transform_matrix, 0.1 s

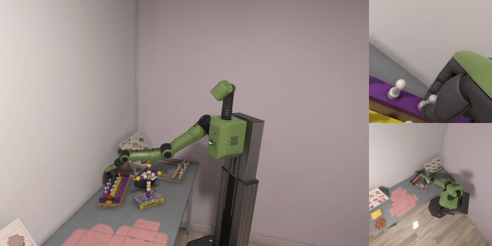R 685 -394 63, 0 0 -100, 85 -53 0, 1, tips 14 34 124, 17 54 125, 6 45 63, -10 43 56. Base. Camera 879 1064 895, -44 -86 -26, -90 44 6
matrix: 0.530 0.848 0.000 0.685 0.848 -0.530 0.002 -0.394 0.001 -0.001 -1.000 0.063; gripper: 0.001; thumb: 0.014 0.034 0.124; index: 0.017 0.054 0.125; middle: 0.006 0.045 0.063; ring: -0.010 0.043 0.056
base: 0.000 0.000 0.000

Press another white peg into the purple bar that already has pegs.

matrix: 0.530 0.848 0.001 0.684 0.848 -0.530 0.000 -0.394 0.000 0.001 -1.000 0.065; gripper: 0.003; thumb: 0.014 0.031 0.124; index: 0.017 0.055 0.125; ring: -0.010 0.043 0.057
